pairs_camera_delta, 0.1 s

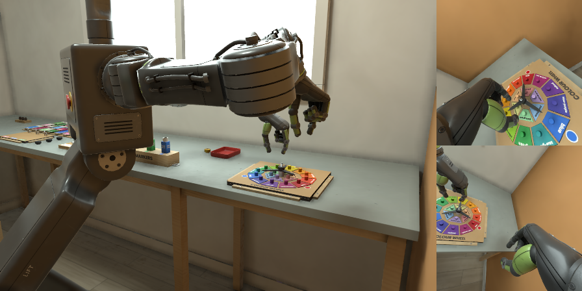R 212 -38 802, 1 97 24, 87 -13 48, 13, tips 15 27 124, 15 67 125, 7 44 74, -10 40 66, -22 39 60. L 197 14 1108, 2 97 22, -89 -8 46, 21, tips 15 -22 124, 15 -72 126, 7 -44 70, -10 -41 63, -22 -40 57. Base. Camera 372, 0 -97 -23

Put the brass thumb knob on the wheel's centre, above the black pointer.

R: position x=+0 y=+0 z=+0 rotation rx=-0.1 ry=+0.0 rz=+0.0 grip=-1 thumb thumb_x=+0 thumb_y=+0 thumb_z=+0 index index_x=+0 index_y=+0 index_z=+0 middle middle_x=+0 middle_y=+0 middle_z=+0 ring ring_x=+0 ring_y=+0 ring_z=+0 little little_x=+0 little_y=+0 little_z=+0 | L: position x=-11 y=-3 z=+15 rotation rx=-0.1 ry=+0.0 rz=+0.3 grip=+5 thumb thumb_x=+0 thumb_y=+3 thumb_z=+0 index index_x=+0 index_y=-3 index_z=+0 middle middle_x=+0 middle_y=+0 middle_z=+2 ring ring_x=+0 ring_y=+0 ring_z=+2 little little_x=+0 little_y=+0 little_z=+0 | base forward=+0 left=+0 turn_left=+0.0
